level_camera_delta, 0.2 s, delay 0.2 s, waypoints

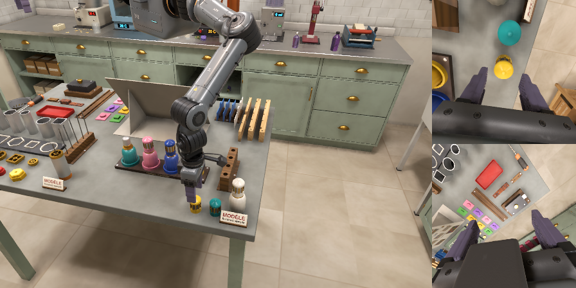R -856 258 1383, 0 100 0, -69 0 72, 94. L -69 665 651, 0 100 0, -24 0 -97, 56. Base. Camera 751, 0 59 81, 100 0 0

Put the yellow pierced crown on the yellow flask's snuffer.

R500500500 L500530500500500500500 B500500500
